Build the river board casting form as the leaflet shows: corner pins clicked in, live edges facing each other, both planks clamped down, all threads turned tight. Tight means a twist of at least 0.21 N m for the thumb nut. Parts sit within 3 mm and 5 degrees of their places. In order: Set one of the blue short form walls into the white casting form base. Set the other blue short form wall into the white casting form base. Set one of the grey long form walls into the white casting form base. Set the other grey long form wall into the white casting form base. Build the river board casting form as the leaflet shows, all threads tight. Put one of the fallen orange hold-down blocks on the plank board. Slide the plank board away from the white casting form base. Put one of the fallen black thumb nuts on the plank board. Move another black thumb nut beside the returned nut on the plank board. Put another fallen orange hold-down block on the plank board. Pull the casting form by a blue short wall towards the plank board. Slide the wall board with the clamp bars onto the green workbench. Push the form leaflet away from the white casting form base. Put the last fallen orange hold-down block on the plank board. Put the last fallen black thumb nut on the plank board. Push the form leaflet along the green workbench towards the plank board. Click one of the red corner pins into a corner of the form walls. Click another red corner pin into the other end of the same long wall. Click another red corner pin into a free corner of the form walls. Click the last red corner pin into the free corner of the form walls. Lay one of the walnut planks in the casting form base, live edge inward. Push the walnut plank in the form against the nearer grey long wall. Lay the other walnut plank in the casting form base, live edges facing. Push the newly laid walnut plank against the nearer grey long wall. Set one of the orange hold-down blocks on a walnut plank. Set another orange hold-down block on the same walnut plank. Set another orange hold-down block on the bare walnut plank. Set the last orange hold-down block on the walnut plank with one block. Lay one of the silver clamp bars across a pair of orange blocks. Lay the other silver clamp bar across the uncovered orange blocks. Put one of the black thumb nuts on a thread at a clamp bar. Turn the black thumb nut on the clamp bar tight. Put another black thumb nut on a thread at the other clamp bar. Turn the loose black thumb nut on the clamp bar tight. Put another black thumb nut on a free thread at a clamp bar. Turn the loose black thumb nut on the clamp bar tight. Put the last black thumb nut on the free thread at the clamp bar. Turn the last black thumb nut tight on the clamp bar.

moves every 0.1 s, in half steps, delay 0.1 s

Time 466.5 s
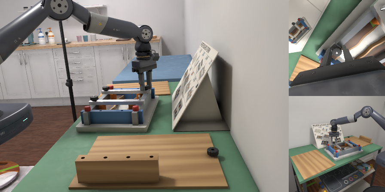C517 R499577523500600500435500424036e427487492

R498498499500388500500
R498498499500390500500
R498498499500388500500
R498498499500390500500
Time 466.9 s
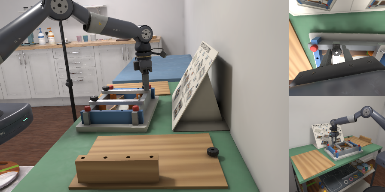C517 R499577523500600500523500403036e427487492

R496498498499390502500
R497498496500390500500
R499498497500388500500
R498498499500390500500
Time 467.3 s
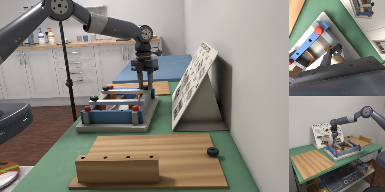C517 R499577523499600499587500452036e427487492

R498498499500388500500
R498496499500390500500
R498498499500390500500
R498498499500390500500
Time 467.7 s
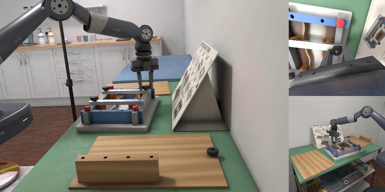C517 R499577523499600499594501533036e427487492

R496498498500390500500
R496498498500388500500
R498498499500388500500
R499498497500388500500
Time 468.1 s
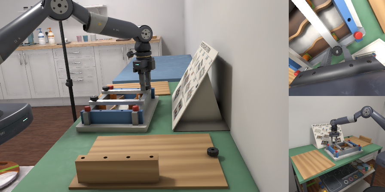C517 R499577523500600499549501587036e427487492

R499498497500396500500
R498498499500436500500
hold
hold
